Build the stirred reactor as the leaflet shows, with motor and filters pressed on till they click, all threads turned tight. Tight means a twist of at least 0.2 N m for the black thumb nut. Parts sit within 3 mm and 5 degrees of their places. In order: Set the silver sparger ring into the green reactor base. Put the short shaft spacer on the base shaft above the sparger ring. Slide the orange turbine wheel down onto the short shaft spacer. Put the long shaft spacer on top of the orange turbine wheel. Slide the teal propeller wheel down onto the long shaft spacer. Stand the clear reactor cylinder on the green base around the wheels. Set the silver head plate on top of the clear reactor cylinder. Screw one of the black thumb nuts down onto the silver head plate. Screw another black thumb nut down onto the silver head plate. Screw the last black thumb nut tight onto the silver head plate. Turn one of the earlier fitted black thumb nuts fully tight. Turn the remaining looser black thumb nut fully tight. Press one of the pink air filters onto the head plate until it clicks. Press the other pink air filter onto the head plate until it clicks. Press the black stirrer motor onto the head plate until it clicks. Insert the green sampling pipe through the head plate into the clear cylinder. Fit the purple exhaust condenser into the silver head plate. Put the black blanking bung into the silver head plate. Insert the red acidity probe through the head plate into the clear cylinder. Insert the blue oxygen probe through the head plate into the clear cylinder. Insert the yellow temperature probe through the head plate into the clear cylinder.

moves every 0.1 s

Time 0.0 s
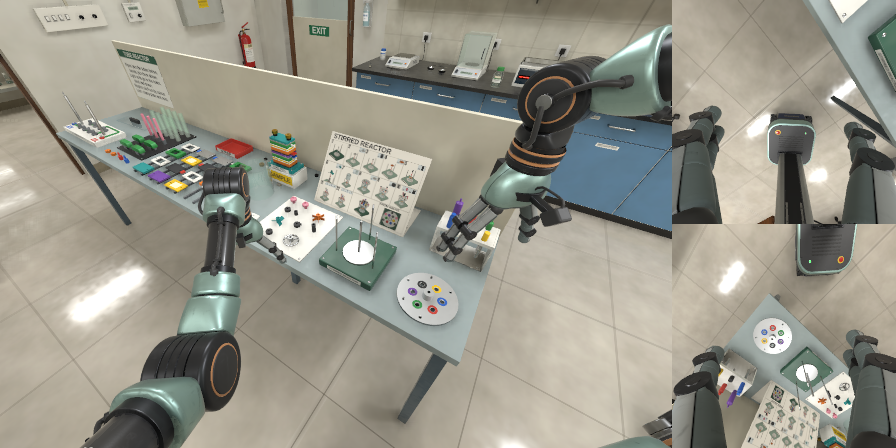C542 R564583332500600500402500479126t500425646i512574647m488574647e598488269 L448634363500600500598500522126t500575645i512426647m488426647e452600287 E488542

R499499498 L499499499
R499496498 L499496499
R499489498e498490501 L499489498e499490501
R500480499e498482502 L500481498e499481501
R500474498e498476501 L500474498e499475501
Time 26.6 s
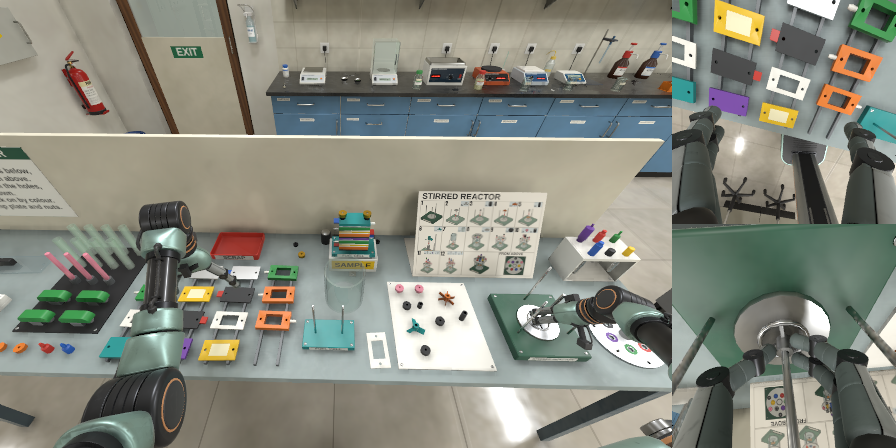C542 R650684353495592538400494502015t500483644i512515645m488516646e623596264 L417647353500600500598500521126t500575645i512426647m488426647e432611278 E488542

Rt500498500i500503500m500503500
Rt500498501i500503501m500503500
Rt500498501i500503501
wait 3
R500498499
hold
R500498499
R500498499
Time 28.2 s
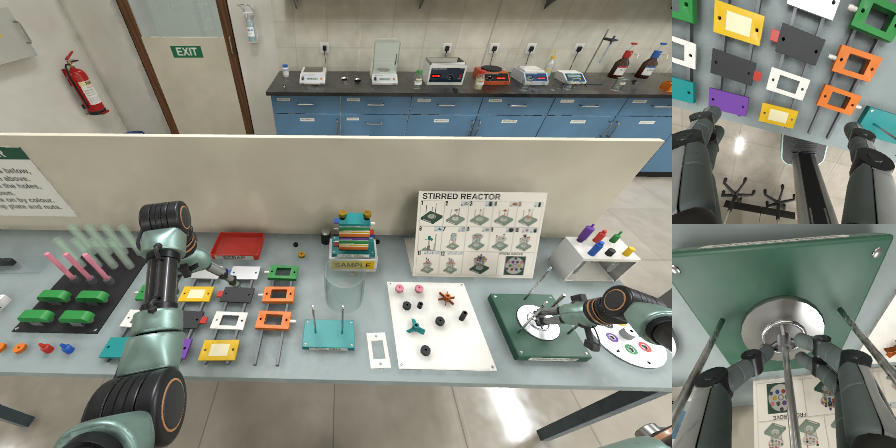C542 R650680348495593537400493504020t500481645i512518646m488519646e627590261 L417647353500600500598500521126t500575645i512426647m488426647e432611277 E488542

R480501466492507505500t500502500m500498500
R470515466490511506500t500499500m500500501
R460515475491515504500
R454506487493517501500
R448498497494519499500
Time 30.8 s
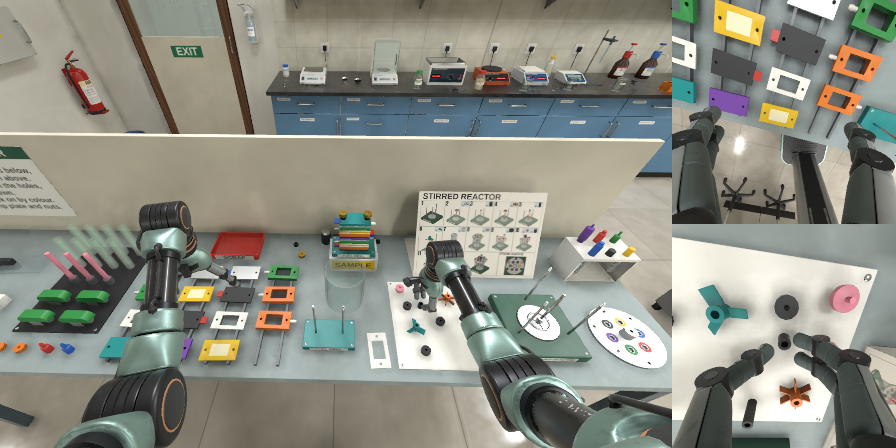C542 R568689370499600506485494599020t500481645i512518646m488518646e574622287 L417647353500600500598500521126t500575645i512426647m488426647e433611277 E488542

R500514498
R500510499
hold
hold
hold
Rt500504500i500496500m500496500
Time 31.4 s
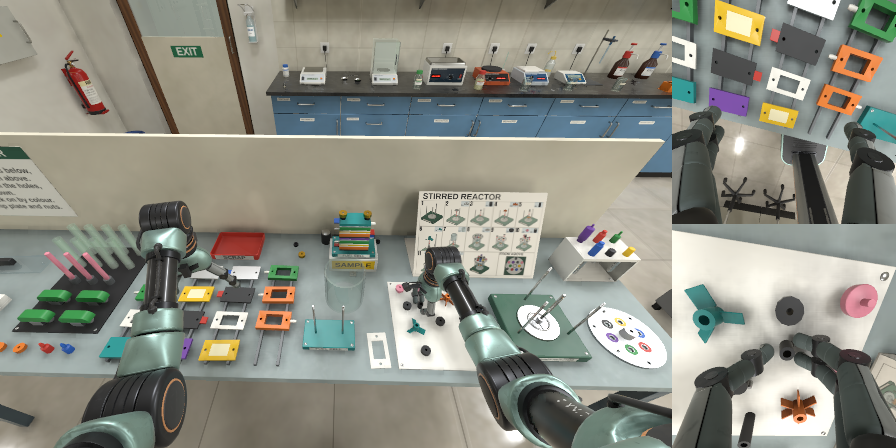C542 R568693370499600506485494599020t500481645i512518646m488518646e573622287 L417647353500600500598500521126t500575645i512426647m488426647e433611277 E488542

hold
Rt500504500m500496500
R500499499t500504500i500496500m500496500
Rt500501500i500500501m500499500
Rt500503499i500498499m500497499
Rt500504499i500497499m500497499
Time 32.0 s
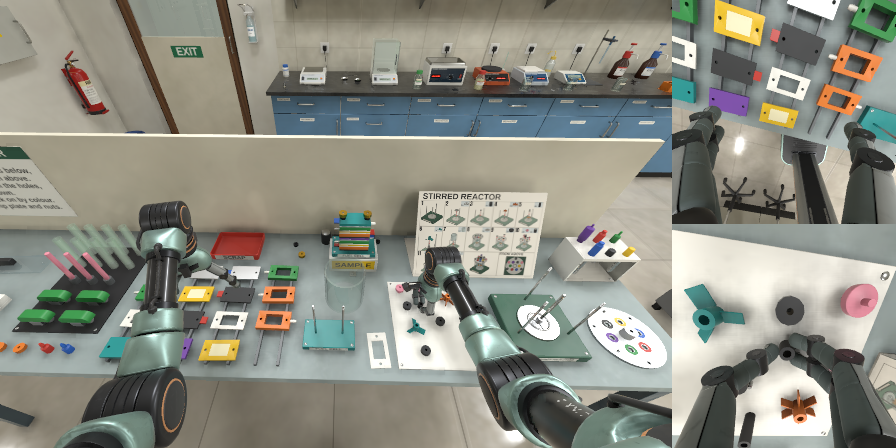C542 R568693369499600506485494599009t500486645i512513646m488513646e573622287 L417647353500600501598500521126t500575645i512426647m488426647e433611277 E488542

Ri500496499m500497499
hold
Rt500503499m500497499
Ri500497499
Rt500504499
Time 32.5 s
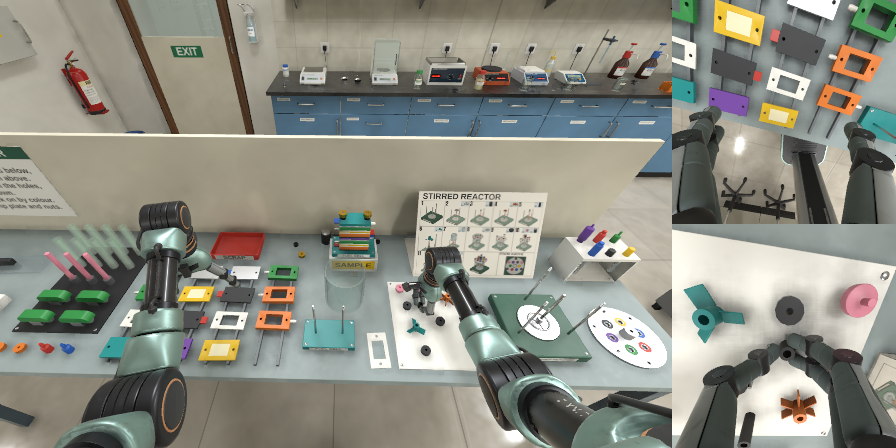C542 R568693370499600506485494599006t500488645i512511646m488512646e573622287 L417647353500600500598500521126t500575645i512426647m488426647e433611277 E488542

hold
hold
R500498499
R500492499i500496499
R502485498500499500500
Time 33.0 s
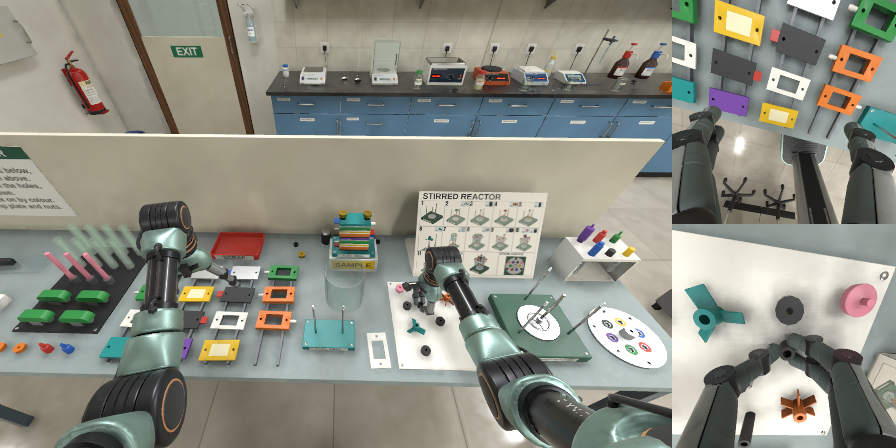C542 R568692369499600506485494599006t500488645i512511646m488511646e573622287 L417647353500600500598500521126t500575645i512426647m488426647e433611277 E488542

R512478497500494500500
R525473494500488500500
R538470492500482500500
R546470490500478500500
R551469490500475500500
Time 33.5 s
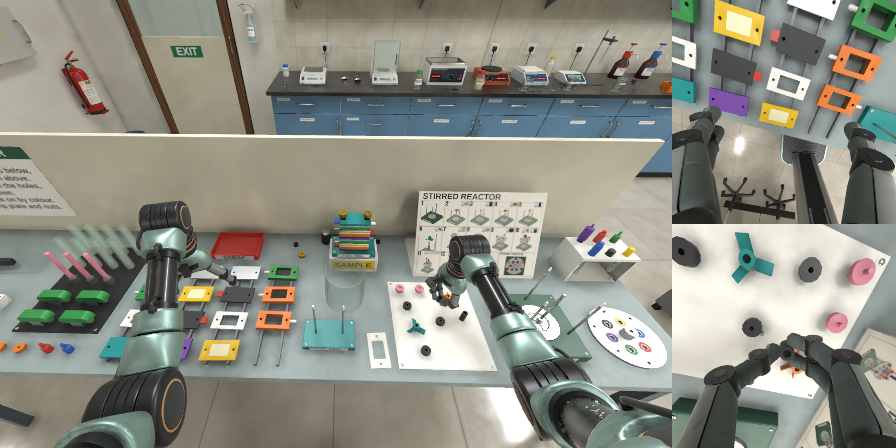C542 R582679367498600505462494592006t500488645i512511646m488511646e587619284 L417647353500600500598500521126t500575645i512426647m488426647e433611277 E488542

R551469490500475500500
R550470490500475500500
R551470489500475500500
R550471489500476500500
R551471489499475500500
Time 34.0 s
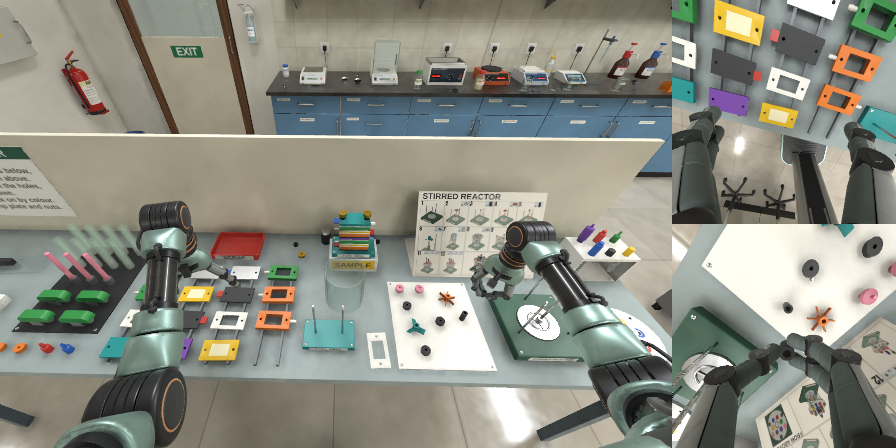C542 R608665362495600504426494567006t500488645i512511646m488511646e609606280 L417647353500600500598500521126t500575645i512426647m488426647e432611277 E488542

R551471489499475500500
R551472489500474500500
R551475489500475500500
R552478488500475499500
R550482488500476499500
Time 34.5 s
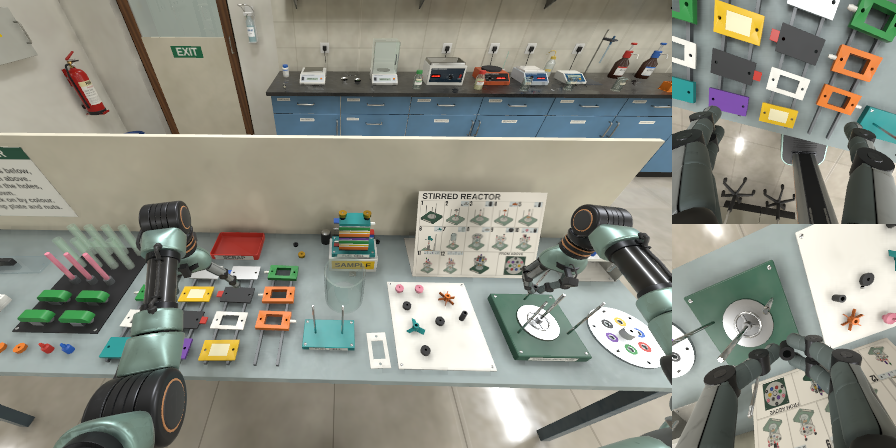C542 R635652357494600501404494528006t500488645i512511646m488511646e622590278 L417647353500600500598500521126t500575645i512426647m488426647e432611278 E488542

R546486489500477500500
R533495492500483500500
R519501494500490499500
R507503496500495499500
R501500498
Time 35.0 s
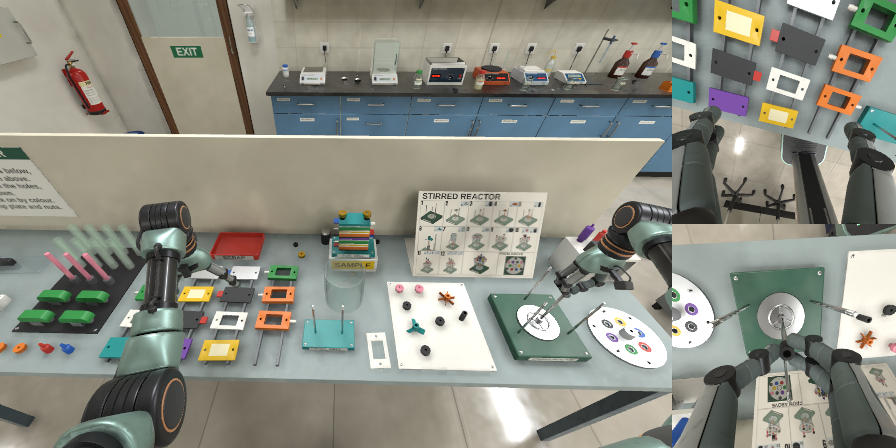C542 R651650354494600500400494503006t500488645i512511646m488511646e623586281 L417647353500600500598500521126t500575645i512426647m488426647e432611277 E488542

hold
hold
hold
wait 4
R498500498
R498502498499500499500
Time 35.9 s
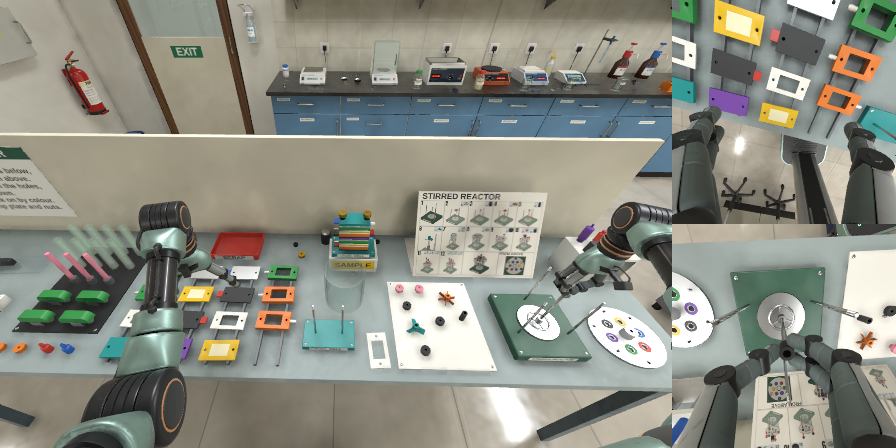C542 R650650354494600499400494502006t500488645i512511646m488511646e622587281 L417647353500600500598500521126t500575645i512426647m488426647e432611277 E488542

R498504498
R499504498
R499504498
R499504498
R499502498
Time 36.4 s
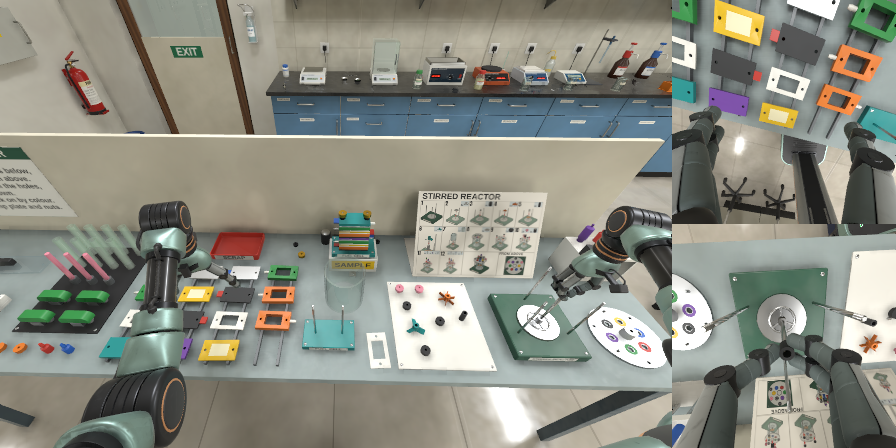C542 R650653354495600498400495503006t500488645i512511646m488511646e621588282 L417647353500600500598500521126t500575645i512426647m488426647e432611277 E488542

R499500499
hold
Rt500505498m500498500
hold
R499500498501500500500
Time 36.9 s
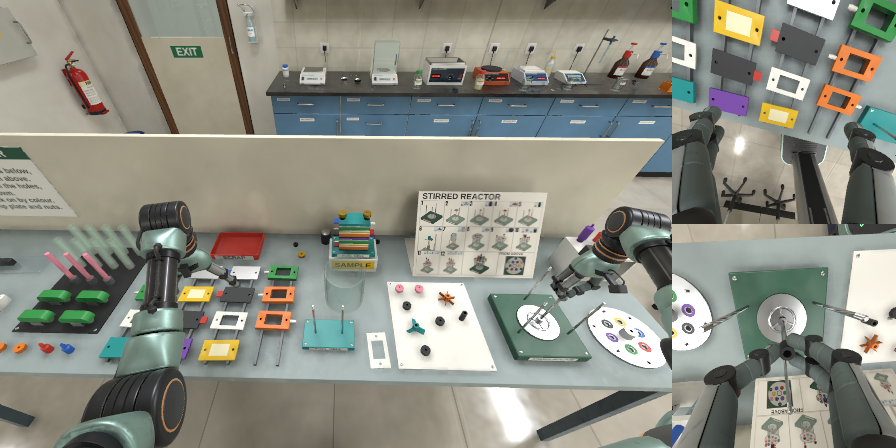C542 R650653354495600499400495502006t500489645i512511646m488512646e621588282 L417647353500600500598500521126t500575645i512426647m488426647e432611277 E488542

R499504497502500500500t500503499m500498500
R499510496505500500500i500497499
R499517496510501499500
R499522496514501499500
R499525496517501500500
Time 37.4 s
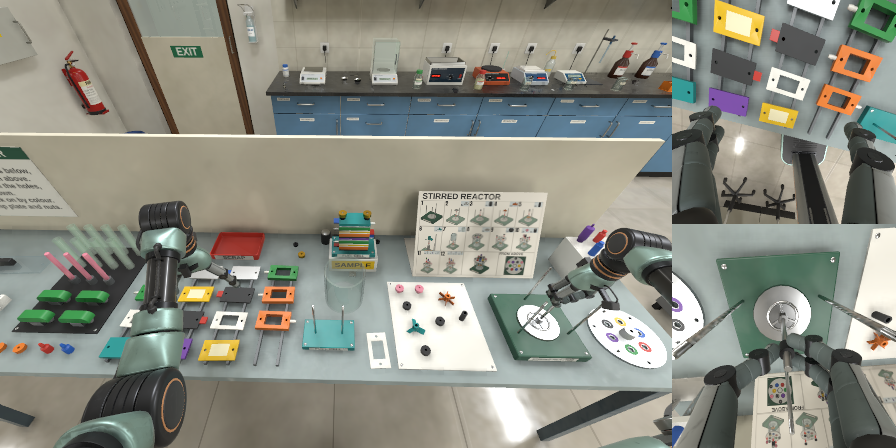C542 R650662353496599514400496503006t500488645i512511646m488512647e625587273 L417647353500600500598500521126t500575645i512426647m488426647e432611277 E488542

R499526496518501500500
R498525497517500500500t500505498i500496499m500497499
R499525498513500500500
R499529498
R499528499m500497499
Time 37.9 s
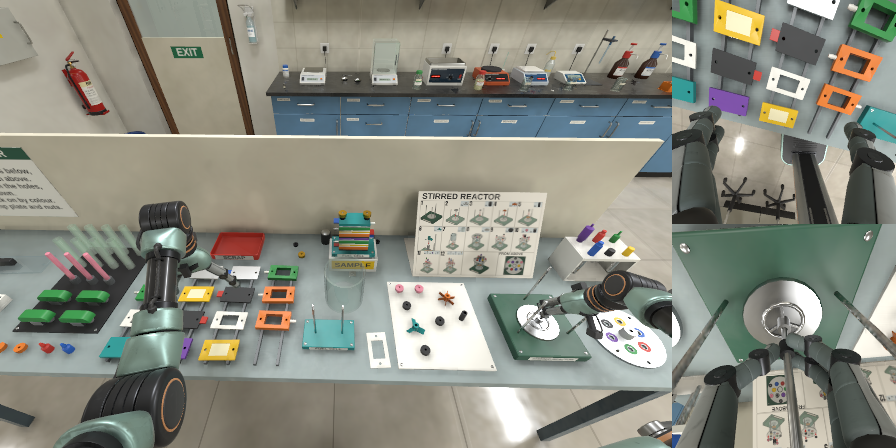C542 R650677353496594535400495502005t500488645i512510646m488511647e627589264 L417647353500600501598500521126t500575645i512426647m488426647e432611278 E488542

R499521500
R498512499t500503499i500498499m500498499
Rt500499500i500501500m500501500
R499500499t500499500i500502500m500502500
Rt500497500i500503500m500503500
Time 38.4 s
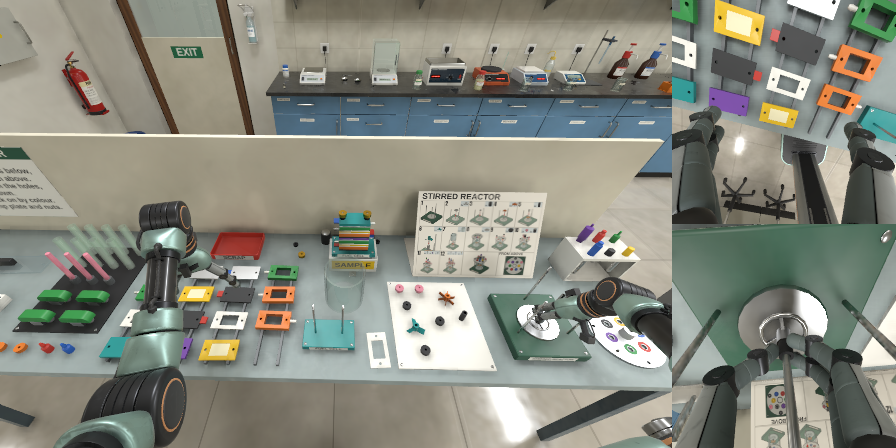C542 R650681354496594534400495502008t500486645i512511646m488513647e624595266 L417647353500600501598500521126t500575645i512426647m488426647e432611278 E488542

Rt500497500i500504500m500504500
Rt500495500i500506501m500505500
hold
hold
hold
Ri500501500
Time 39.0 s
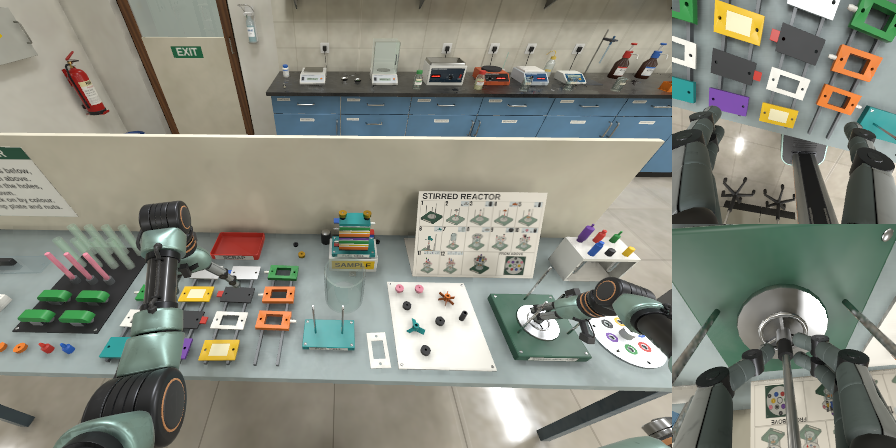C542 R650681354496594534400495502019t500481645i512518647m488518647e624595266 L417647353500600500598500521126t500575645i512426647m488426647e432611278 E488542

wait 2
R500492495
R499486491t500499500i500501500m500501500
R498482485498499502500
R494484480496497505500t500499500
R488498474492494509500
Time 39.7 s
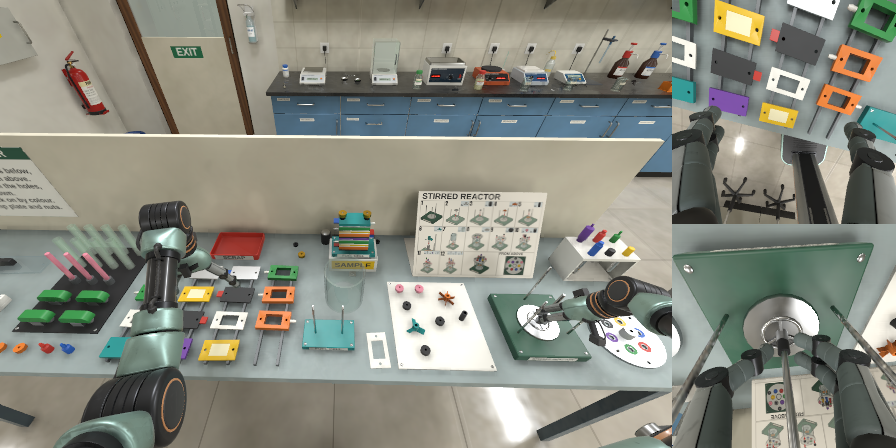C542 R649676348493595532400492501021t500480645i512519647m488519647e629586262 L417647353500600501598500521126t500575645i512426647m488426647e432611278 E488542

R479514471490493510500
R465519474491497505500
R452515480493501498500
R444506492495505494500
R442499505498508493500
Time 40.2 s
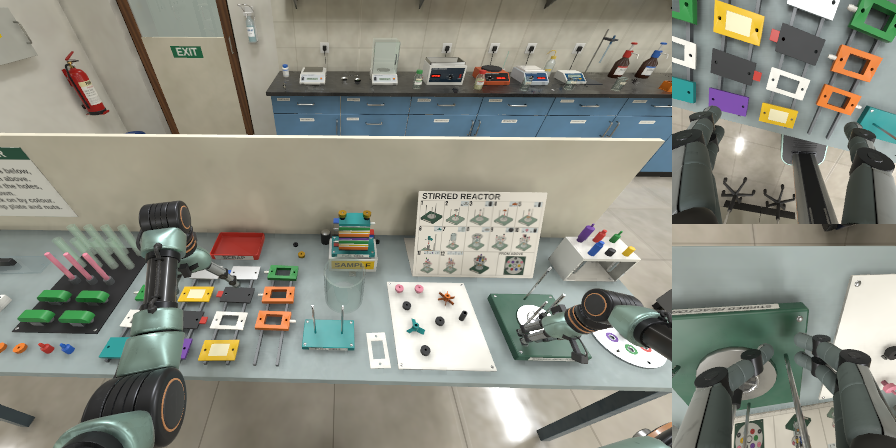C542 R630683338488598518401488500021t500480645i512519647m488519647e629587257 L417647353500600500598500521126t500575645i512426647m488426647e432611278 E488542

R445495519499510494500
R449495529497511497500
R457496537495511499500
R460497543494512500500
R465498546493512501500
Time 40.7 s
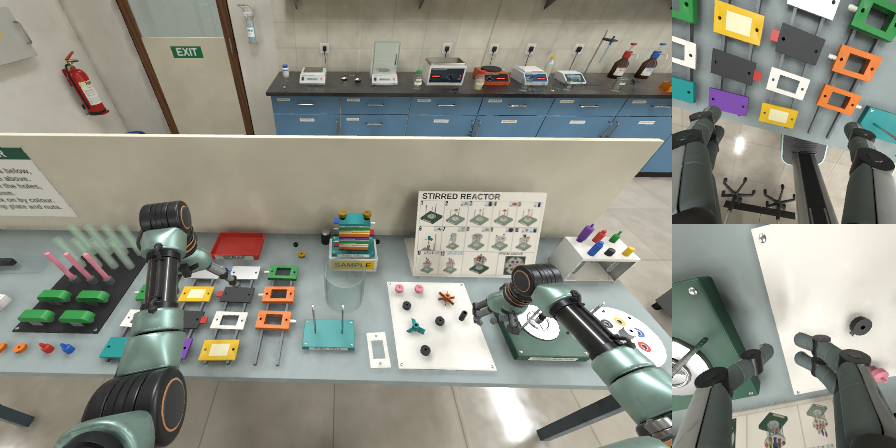C542 R606682353496599513402494520021t500480645i512519647m488519647e611610267 L417647353500600501598500521126t500575645i512426647m488426647e432611278 E488542

R467499548493512501500
R470501547494511501500
R474502542495510501500
R482504529496507501500
R490505517498504501500
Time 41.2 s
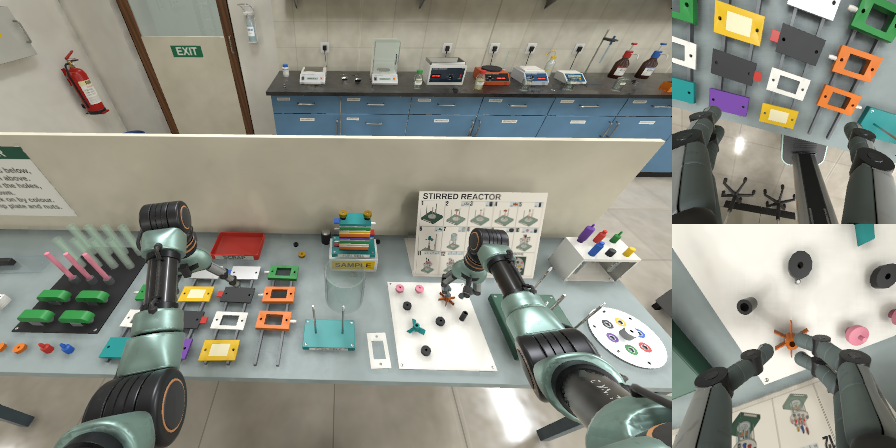C542 R592683375495600502407494537021t500480645i512519647m488519647e586611295 L418647353500600501598500521126t500575645i512426647m488426647e433611277 E488542

R497503505500502500500
R499500500
hold
hold
hold
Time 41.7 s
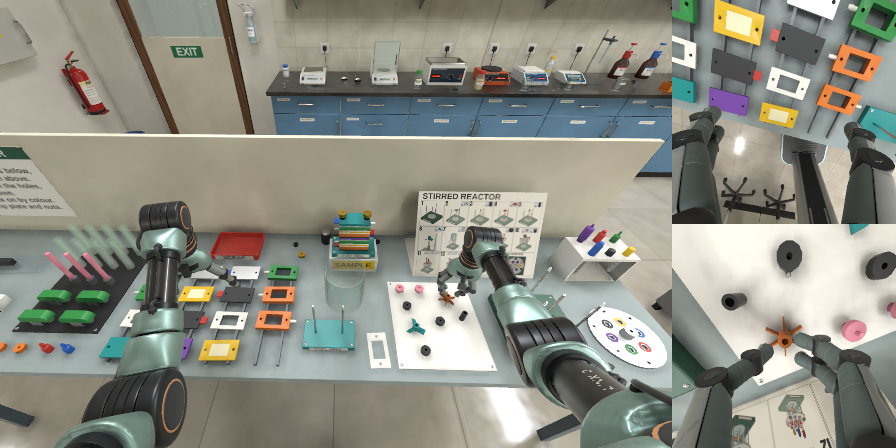C542 R591685377495600502408494539021t500480645i512519647m488519647e584610298 L417647353500600501598500521126t500575645i512426647m488426647e432611277 E488542

hold
R501498500
hold
hold
hold
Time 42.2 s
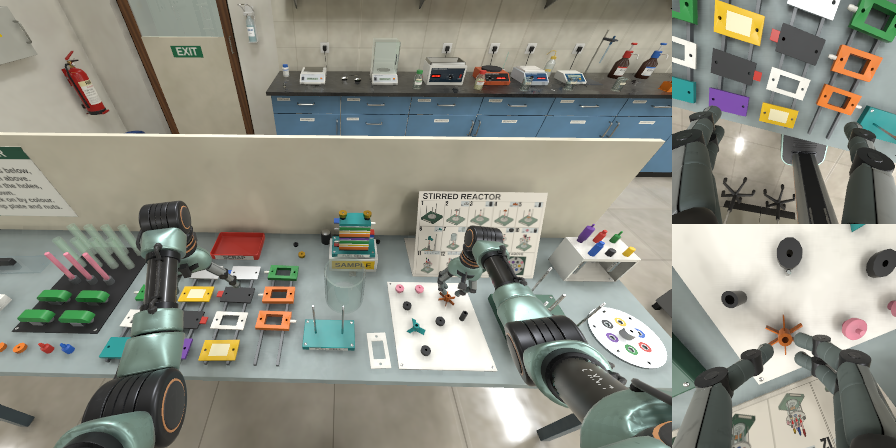C542 R592685377495600502408494539021t500480645i512519647m488519647e584610298 L417647353500600501598500521126t500575645i512426647m488426647e432611277 E488542

R499505498
R499511498
R498515498
R499513498
R499507498
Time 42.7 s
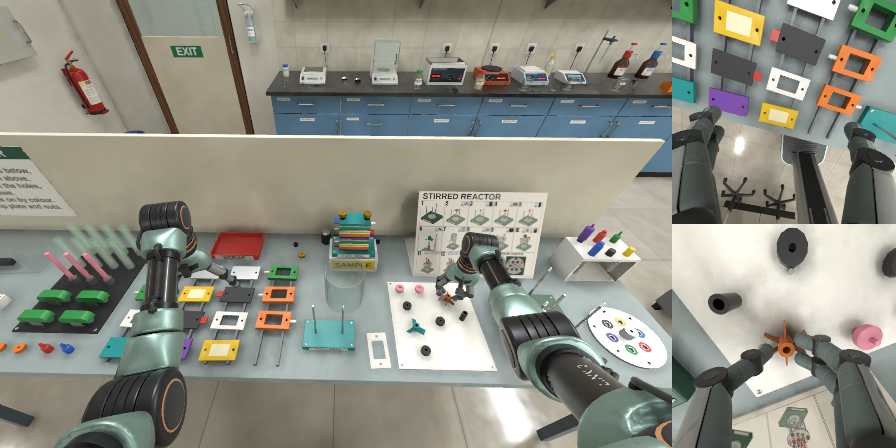C542 R592691377495600502408494539021t500480645i512519647m488519647e582609300 L417647353500600500598500521126t500575645i512426647m488426647e433611277 E488542

R499501499
hold
Rt500504500i500496500m500496500
Rt500505500i500495500m500495500
Rt500505500
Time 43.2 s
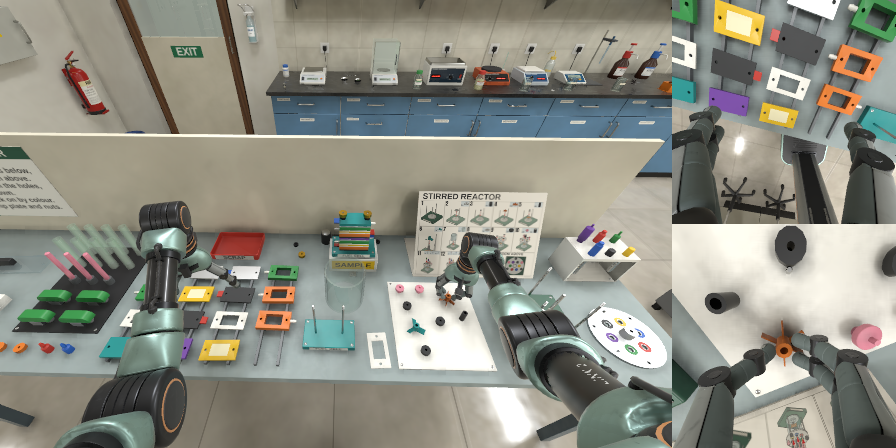C542 R591691377495600502408494539014t500483646i512515646m488515646e582609300 L417647353500600500598500521126t500575645i512426647m488426647e433611277 E488542

Rt500501500i500499500m500499500
Rt500503498i500499499m500499499
Rt500506497i500497498m500497498
Rt500509497i500494498m500494498
hold
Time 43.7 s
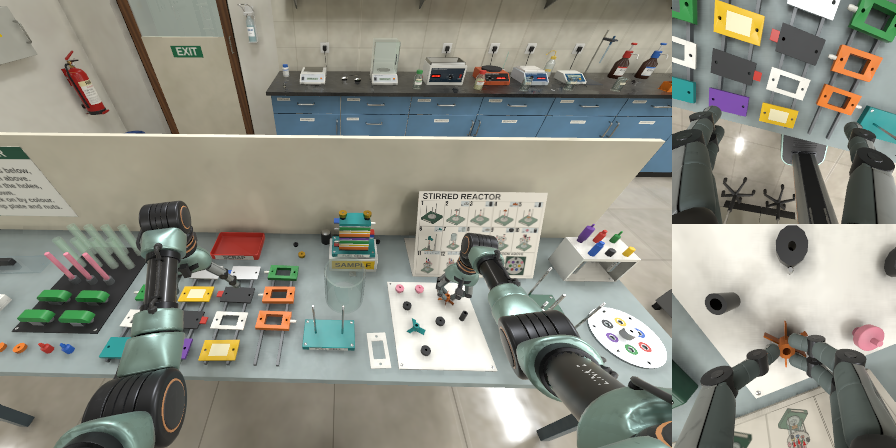C542 R591691377495600502408494539008t500488644i512512645m488512645e582609300 L417647353500600500598500521126t500575645i512426647m488426647e432611277 E488542

hold
Ri500495499m500495499
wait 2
R500493498
R501486498
R509476496500499500500
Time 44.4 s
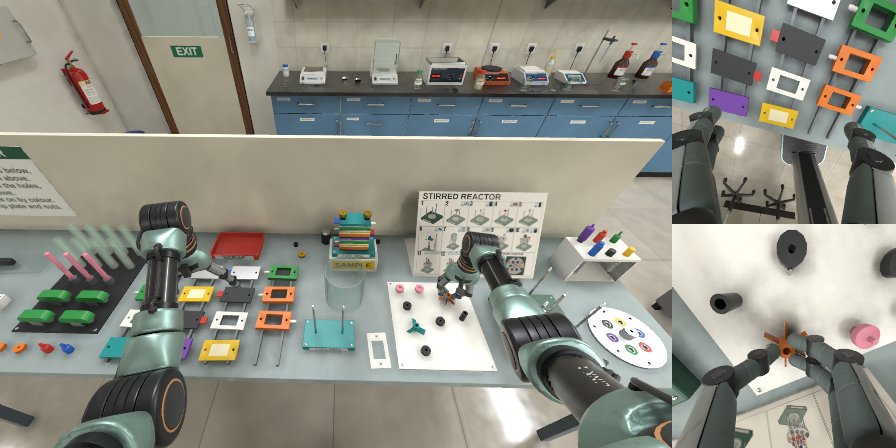C542 R592689377495600502408495539007t500488644i512512646m488512646e583610299 L417647353500600500598500521126t500575645i512426647m488426647e433611277 E488542

R518469492500497500500
R529465489500495500500
R537463487500493500500
R541462486500492500500
R542462485500492500500
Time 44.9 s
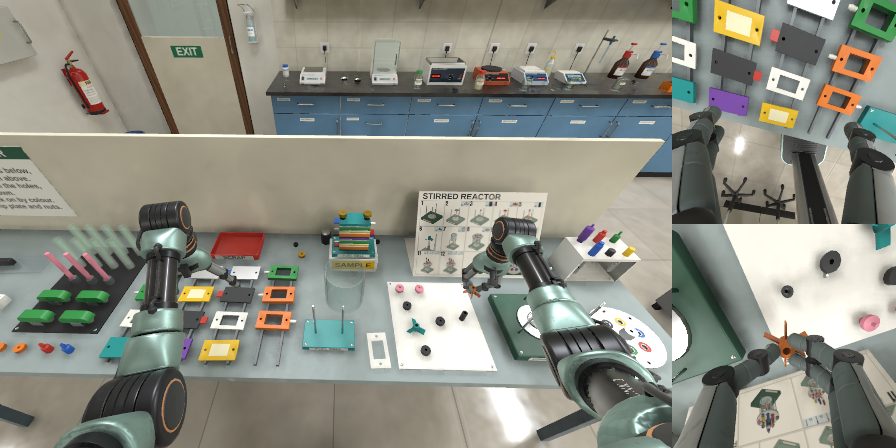C542 R607672372495600502405495530007t500488644i512512646m488512646e597607292 L417647353500600500598500521126t500575645i512426647m488426647e432611277 E488542

R541462485500493500500
R540463486500493500500
R541463485500492500500
R543464484499491500500
R543469481499491500500
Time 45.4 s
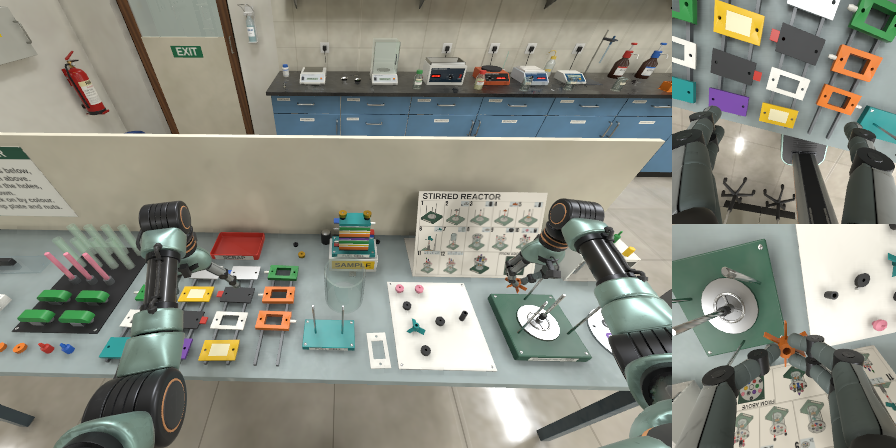C542 R629653365495600501401495516007t500488644i512512646m488512646e613596286 L417647353500600500598500521126t500575645i512426647m488426647e432611277 E488542

R544473478500491500500
R543481476500492500500
R538489476500494500500
R526498482500496500500
R514503489500497500500
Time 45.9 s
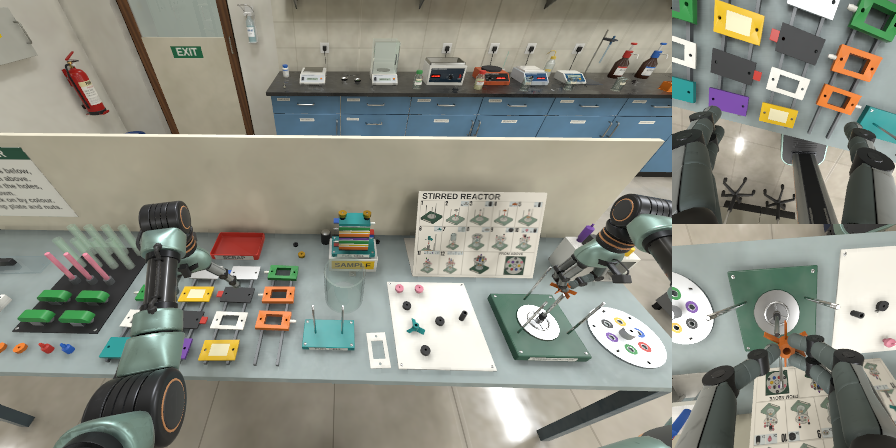C542 R649646355494600500400494504007t500488644i512512646m488512646e623585280 L417647353500600501598500521126t500575645i512426647m488426647e432611278 E488542

R505504495
hold
R499499498
hold
hold
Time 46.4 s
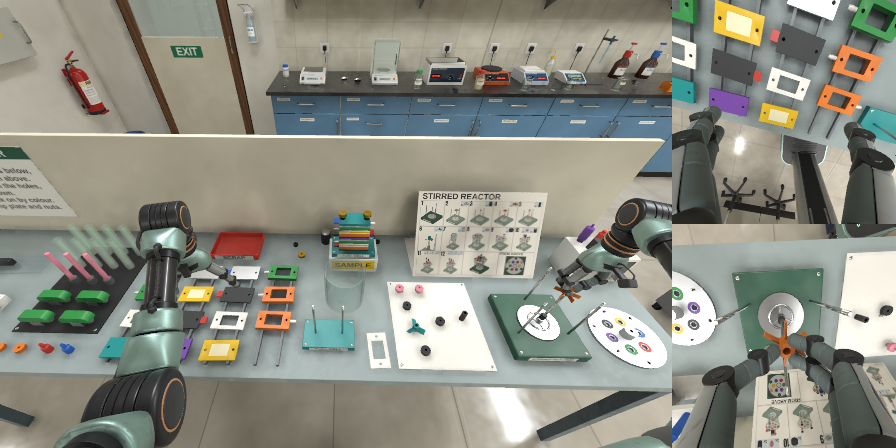C542 R651647354494600500400494502007t500488644i512512646m488512646e624585280 L417647353500600500598500521126t500575645i512426647m488426647e432611277 E488542

R499501498
R499503499500500501500
R498504499
R499504499
R499504498
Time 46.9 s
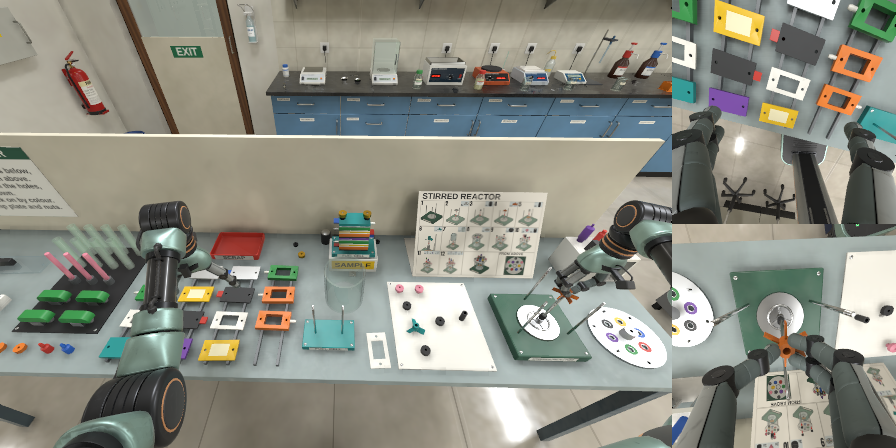C542 R651649354493600500400493502007t500488644i512512646m488512646e623586280 L417647353500600500598500521126t500575645i512426647m488426647e432611277 E488542

R499503498
hold
Ri500494498m500494498
hold
hold
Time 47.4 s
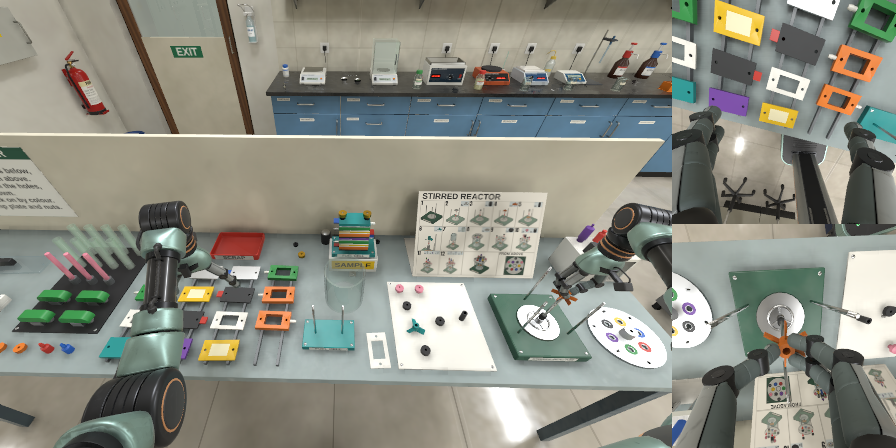C542 R650650354493600500400493502007t500487645i512512646m488512646e622587281 L417647353500600500598500521126t500575645i512426647m488426647e432611277 E488542

hold
hold
R498498497
hold
hold
hold
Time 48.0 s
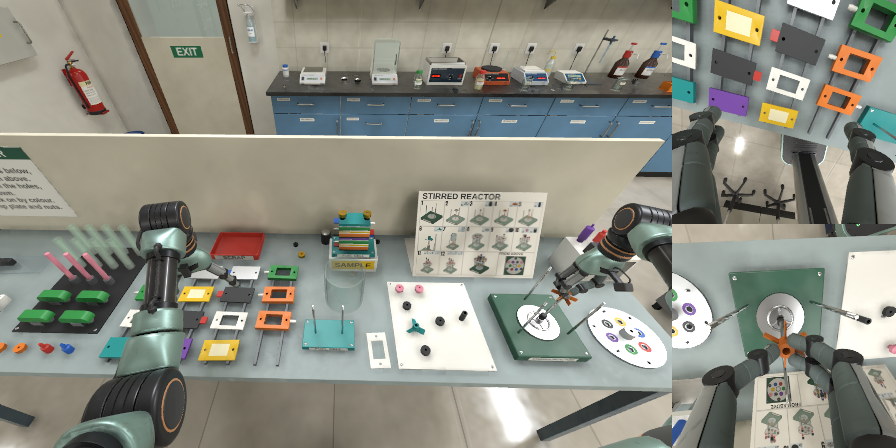C542 R650650354493600500400493502007t500487645i512512646m488511646e623586280 L417647353500600500598500521126t500575645i512426647m488426647e432611277 E488542

R499505498
R499514498
R498525498
R499533498
R499537498
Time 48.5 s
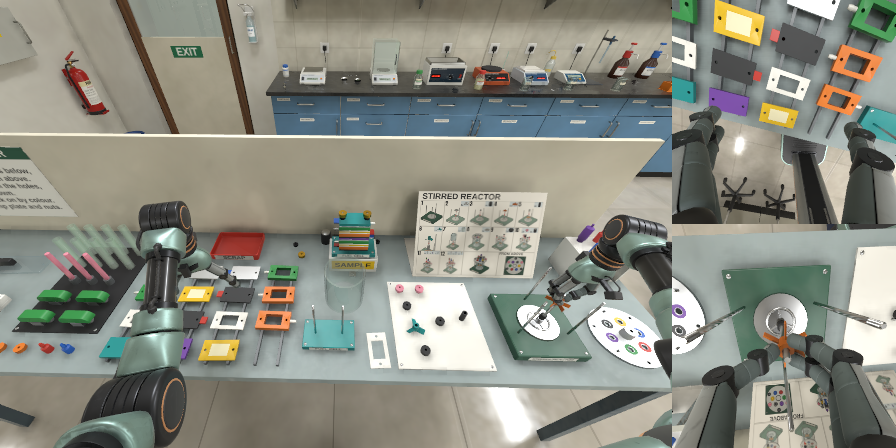C542 R650660354493600500400493502007t500487645i512511646m488511646e619591283 L417647353500600500598500521126t500575645i512426647m488426647e432611277 E488542

R499536498
R499529498
R498520498t500505498i500496499m500497499
R498509498t500502500i500499500m500499500
Rt500499500i500501500m500501500
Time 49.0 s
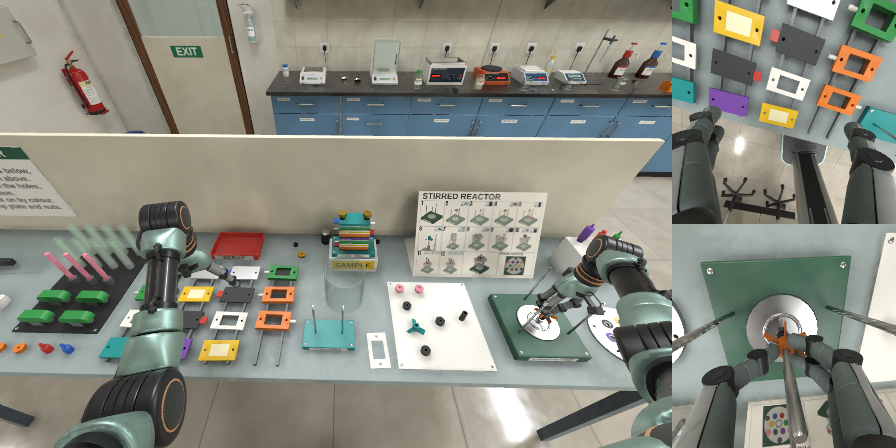C542 R650674354493600500400493502007t500487645i512512646m488511646e613594288 L417647353500600500598500521126t500575645i512426647m488426647e432611277 E488542

Rt500498500i500502500m500502500
Rt500497500i500504500m500504500
Rt500496500i500504500m500504500
hold
Ri500503500m500503500
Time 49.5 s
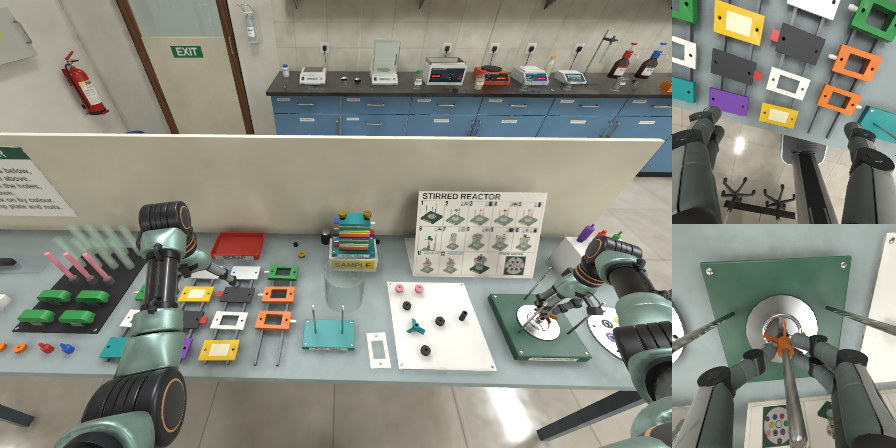C542 R650674354493600500400493502016t500482645i512516646m488516646e613595288 L417647353500600500598500521126t500575645i512426647m488426647e432611277 E488542

Rt500498500i500503500m500503500
hold
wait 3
R500491499
R499485501501499500500i500501500m500501500
R491485512501494499500t500503499i500498500m500499500
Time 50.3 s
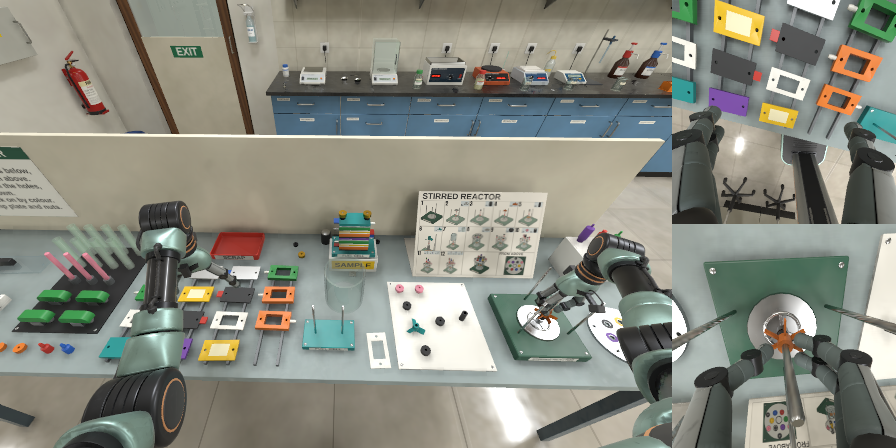C542 R650671354493600500400493502021t500480645i512519646m488519646e614594287 L417647353500600500598500521126t500575645i512426647m488426647e432611277 E488542

R481490521501489498500t500501500i500499500
R465496517501488499500t500503499
R454501504500490499500t500505498i500496499m500496499
R447506493500491500500t500499501i500500501m500500501
R443507490500491501500
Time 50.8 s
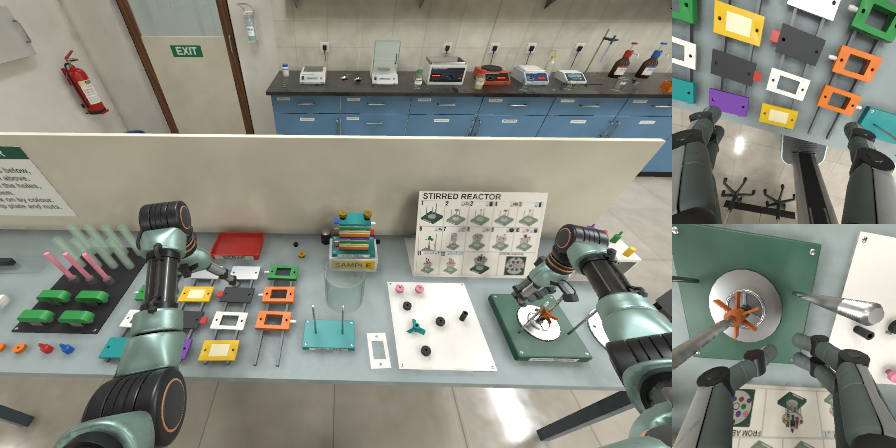C542 R636670360495600500401495485015t500484644i512516646m488516646e612600283 L417647353500600500598500521126t500575645i512426647m488426647e432611277 E488542

R440510493499490502500i500502501
R442512500499489501500
R444517504500488500500
R450519506500488500500
R464518503500491500500
